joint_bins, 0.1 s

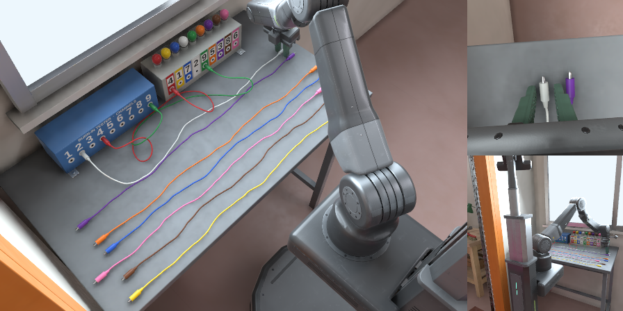R joints 24 62 62 -12 52 72, 614 -356 814, 0 -18 -98, -100 -2 0, 24. Torso joints 443. Base. Camera -32 518 1847, 38 -38 -84, -71 -71 0

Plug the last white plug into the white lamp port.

128 128 128 128 128 128 1 128 128 128 128
